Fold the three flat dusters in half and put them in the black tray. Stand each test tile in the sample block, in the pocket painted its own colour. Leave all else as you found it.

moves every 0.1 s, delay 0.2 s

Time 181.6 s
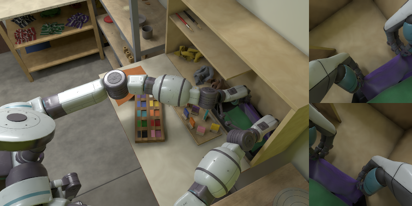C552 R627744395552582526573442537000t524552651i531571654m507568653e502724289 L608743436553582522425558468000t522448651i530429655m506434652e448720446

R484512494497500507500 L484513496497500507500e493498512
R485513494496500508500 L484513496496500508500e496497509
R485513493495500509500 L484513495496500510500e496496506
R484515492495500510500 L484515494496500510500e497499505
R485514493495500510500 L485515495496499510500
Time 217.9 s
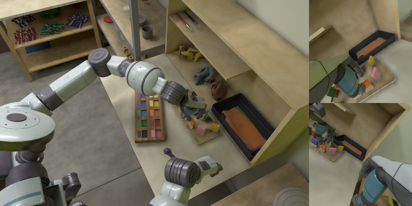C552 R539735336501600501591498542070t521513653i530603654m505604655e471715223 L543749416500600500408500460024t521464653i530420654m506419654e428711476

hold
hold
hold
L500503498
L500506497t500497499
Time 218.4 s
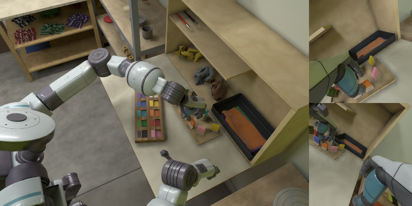C552 R536735334500600500591500542074t521511653i530605654m505606655e470715221 L543749416500600500408500460025t521464653i530419654m506419654e428711476

L500510496t500493499i500503500m500501500
L500510497t500499500i500502500m500502500
L500512498t500499500i500501500m500500501
L500512500t500502500m500500501
L500511500
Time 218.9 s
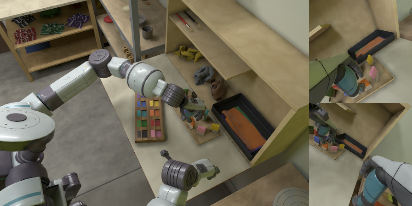C552 R536735334500600500591500542074t521510653i530605654m505606655e470715221 L543752415500600500408500460019t522460653i530421654m506420654e428713476

L500508500t500496499i500502499m500502499
L500504500t501492499i500505499m500503499
Lt501489497i500507498m500503498
L500500500t501492498m500502499
Lt500496499i500503500
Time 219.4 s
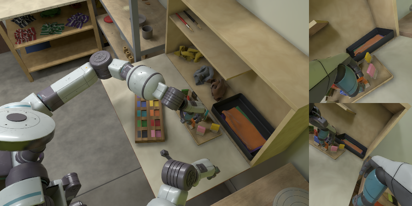C552 R536735334500600500591500542074t521510653i530605654m505606655e470715221 L543756415500600500408500460016t522458652i530423654m506421654e428716476

Lt500496499i499504499m500502500
hold
Lt501495499m500503500
Li500504499
Lt501494498
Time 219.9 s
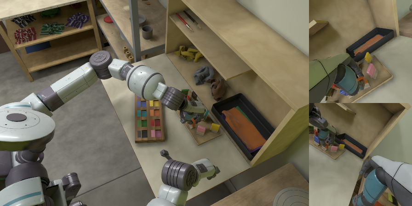C552 R536735334500600500591500542074t521510653i530605654m505606655e470715221 L543756415500600500408500460009t522454651i530426653m506423654e428716476

hold
L500499500t501493498i500505499
L500493500
L500485500e499490499
L500478500m500502499e499486498
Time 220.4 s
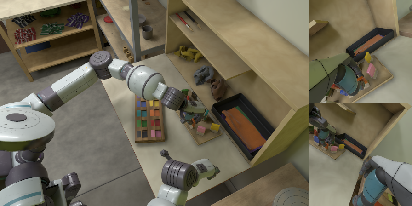C552 R536735334500600500591500542074t521510653i530605654m505606655e470715221 L543756415500600500408500460008t522454651i530426653m506424654e428716476

L499475500e500486497
L498473500e499488498
L497472502e498488499
L494475503e496488501
L490478504e492487505
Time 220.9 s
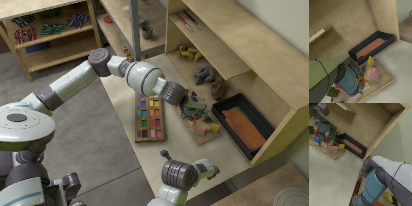C552 R536735334500600500591500542074t521510653i530605654m505606655e470716221 L543746415500600500408500460008t522454652i530426654m506424654e428710475

L484485506500504500500
L477492509500508500500
L468495513499510501500
L459496517499510501500
L453496519500510501500e460506536
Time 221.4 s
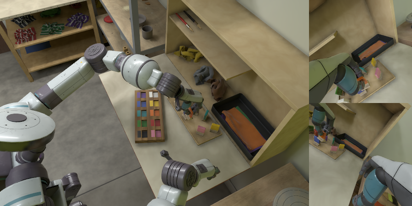C552 R536735334500600500591500542074t521510653i530605654m505606655e470716221 L537737417500600501406501465008t522454652i530426654m506424654e423706480

L450497520500511500500e456505536
L451497519500511501500e456506533
L454498518499511501500e458507529
L463498514499510501500
L471500511500510501500
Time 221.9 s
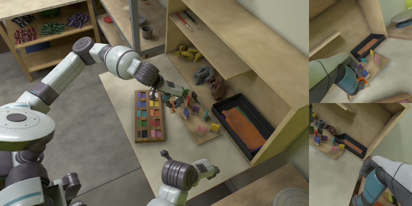C552 R536735334500600500591500542074t521510653i530605654m505606655e470716221 L514735427501600501402501482008t522454652i530426654m506424654e404709497

L481503507
L488508505
L492515503
L493520503499500501500
L494523503
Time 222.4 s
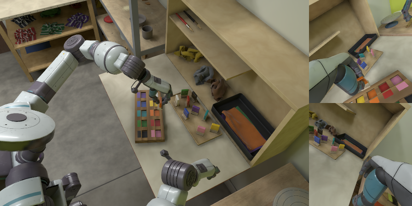C552 R536735334500600500591500542074t521510653i530605654m505606655e470715221 L501736432501600501400501495008t522454652i530426654m506424654e391712505

L495523502e492509505
L496521501
L497517501
L498510501
hold
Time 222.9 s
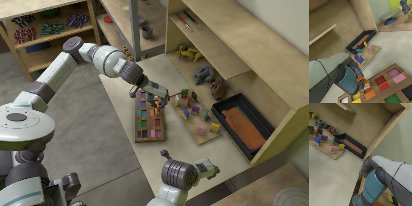C552 R536735334500600500591500542074t521510653i530605654m505606655e470715221 L498747433500600500400500495008t522454652i530426654m506424654e387717507

hold
hold
L500500499500499500500
L500501499500498500500
L500501499500498500500
L500501500500498500500
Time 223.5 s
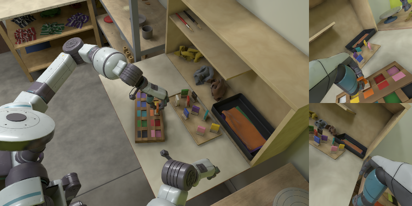C552 R536735334500600500591500542074t521510653i530605654m505606655e470715221 L497749433500600500400500494008t522454652i530426654m506424654e387719508

L500502500500498500500
L500503500
L500504500
L500504500
L500504501
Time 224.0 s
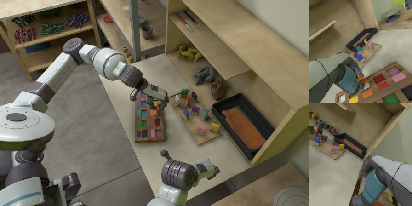C552 R536735334500600500591500542074t521510653i530605654m505606655e470715221 L497750433500600500400500491008t522454652i530426654m506424654e387719507

L500504500
L500503500
L500503500
hold
hold
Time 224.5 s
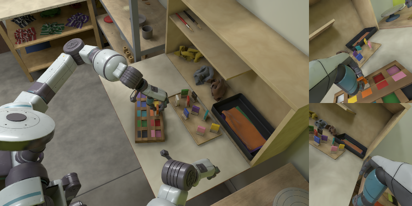C552 R536735334500600500591500542074t521510653i530605654m505606655e470715221 L497752433500600500400500491008t522454652i530426654m506424654e387720507

Lt500495499i500504499
Lt500498500i500501500m500501500
L500501500t500501500i500499500m500499500
hold
Li500499500m500498500
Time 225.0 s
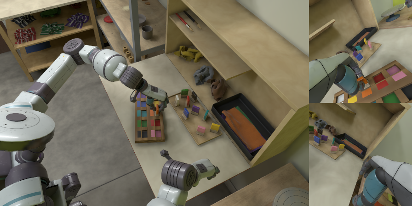C552 R536735334500600500591500542074t521510653i530605654m505606655e470715221 L497752433500600500400500491009t522455652i530426654m506424654e387720508

Lt500501500i500499500
Li500498500
Li500499500
hold
hold
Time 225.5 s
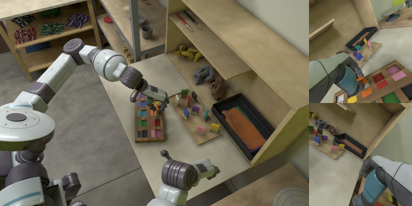C552 R536735334500600500591500542074t521510653i530605654m505606655e470715221 L497753433500600500400500491013t521457652i530424654m506422654e387720508

L500494500
L500488500
L500482500
L501481500m500501500e502489498
L507480499e507486495
L515482498500499500500t500503500i500499500m500499500
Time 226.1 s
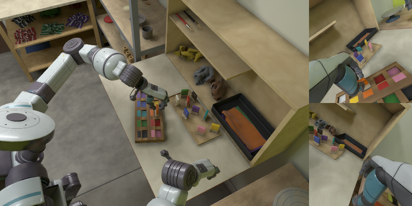C552 R536735334500600500591500542074t521510653i530605654m505606655e470715221 L497749433500600499400500491013t521457652i530424654m506422654e387719507

L525488498501495499500t500505501
L533496497501490499500i500498501
L542501497501488498500t500503501m500499501
L547502496501487498500t500502501e538494476
L549503496501487498500e538494474
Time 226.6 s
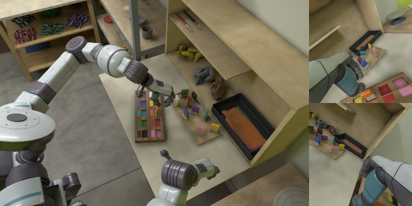C552 R536735334500600500591500542074t521510653i530605654m505606655e470716221 L506742432501600500401501484018t521461653i530423654m506422654e395714503

L547502496501486497500t500501500e535494474
L540504497501486497500e530495476
L531505497501487497500e525496479
L521507498501492498500e517502486
L514510499e511507492
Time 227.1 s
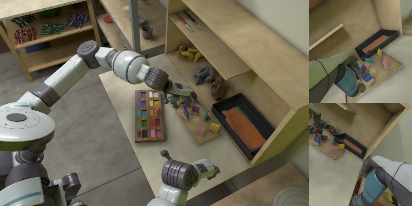C552 R536735334500600500591500542074t521510653i530605654m505606655e470715221 L529743430503600501407503462021t521463653i530422655m506421655e413711490

L509511500e505507497
L505514500e504506498
L503515500e500505501
L501516500e499506502
L500516500e498508503
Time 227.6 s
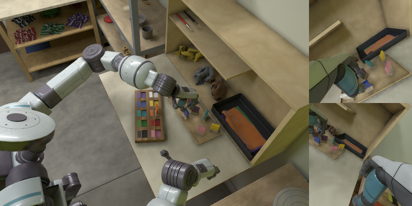C552 R536735334500600500591500542074t521510653i530605654m505606655e470716221 L536748430504600502410505456021t521463653i530422655m506421655e418713486

L500516500
L500513500
L500509500
L500505500
hold
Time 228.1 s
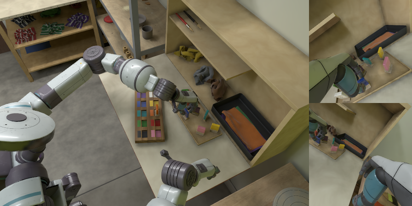C552 R536735334500600500591500542074t521510653i530605654m505606655e470715221 L536755430505600502410505456021t521463653i530422655m506422655e418717487

hold
L500500500t500497500i500504500m500504500
Lt500495500i500506500m500505500
Li500506500m500506500
Lt500495500i500506500m500506500
Lt500496500i500507500m500506500
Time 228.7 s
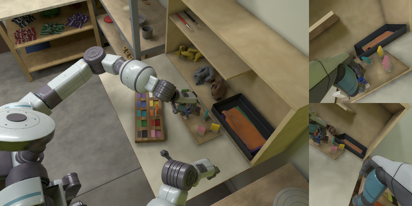C552 R536735334500600500591500542074t521510653i530605654m505606655e470715221 L536756430504600502410505456015t521461653i530425655m506424655e418717487

Lt500500499i500502500m500501500
Lt501495498i500504498m500501499
Lt501490497i500506497m500502498
Lt501487497i500507497m500503498
Lt501488497
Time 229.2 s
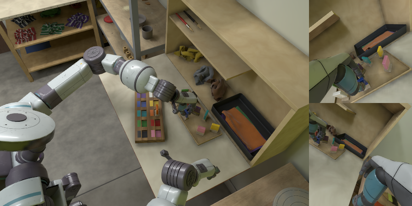C552 R536735334500600500591500542074t521510653i530605654m505606655e470715221 L536756430504600502410505456009t521459653i530430655m506429655e418717487

Li499508497m501504498
hold
hold
L500493500
L500485500
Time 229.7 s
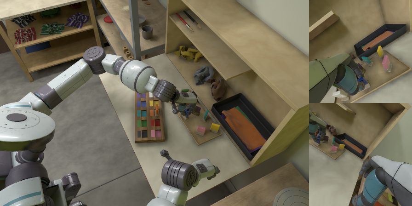C552 R536735334500600500591500542074t521510653i530605654m505606655e470715221 L536756430504600502410505456007t521457653i530430655m506429654e418717487

L500477500
L499475500
L498473500e499485498
L496472501e497483499
L494474502
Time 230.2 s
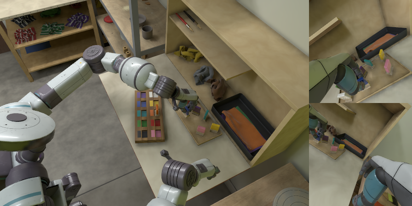C552 R536735334500600500591500542074t521510653i530605654m505606655e470715221 L536749430504600502410505456007t521457653i530430655m506429654e419714486

L491478503
L486487505500503500500
L481492507500506500500
L474496509500508500500
L467496511500508500500
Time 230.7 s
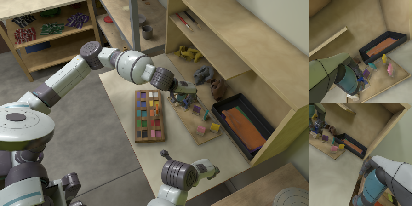C552 R536735334500600500591500542074t521510653i530605654m505606655e470715221 L533738431505600502410505457007t521457653i530430655m506429654e416709487

L460497512500507500500e464501526
L456497513500507501500
L454497515500508501500
L453497515499508501500
L452498515499508501500
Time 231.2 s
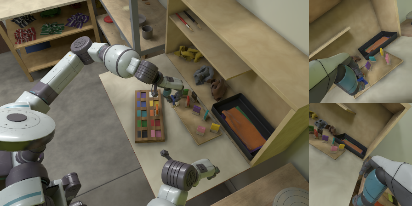C552 R536735334499600500591500542074t521510653i530605654m505606655e470716221 L516736436506600502405506469007t521457653i530430655m506429654e400710499

L454498514499508501500e456505520
L458498513500508501500e458503517
L463499512500508501500e462505514
L470500510500508501500e468506511
L478500508499507501500e474504508
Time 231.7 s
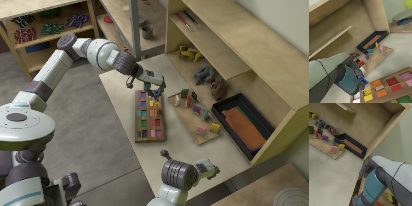C552 R536735334500600500591500542074t521510653i530605654m505606655e470715221 L493735443506600501402506483007t521457653i530430655m506429654e379713510

L485504505499505501500
L489509503
L492514503
L494519502
L494523502
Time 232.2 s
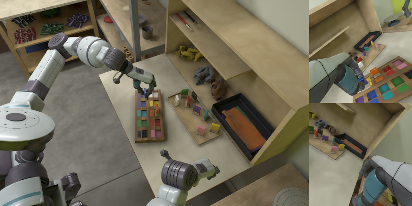C552 R536735334500600500591500542074t521510653i530605654m505606655e470715221 L482736447506600500400506493007t521457653i530430655m506429654e366716514

L495524502
L495521502
L496517501
L498510500
hold
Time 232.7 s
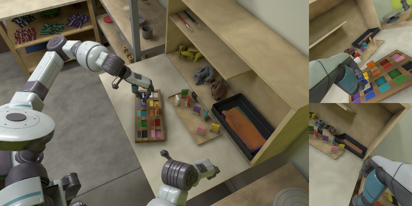C552 R536735334500600500591500542074t521510653i530605654m505606655e470715221 L479747448505600500400505493007t521457653i530430655m506429654e362721516

hold
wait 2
L501500500
L501501500500501500500
L501502500
L500502500
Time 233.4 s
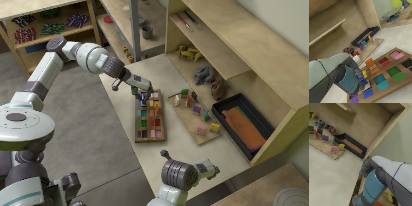C552 R536735334500600500591500542074t521510653i530605654m505606655e470715221 L479749448505600500400505492007t521457653i530430655m506429654e361723516

L500502500
L500503500e499497500
L500504500
L500504500
L500503500
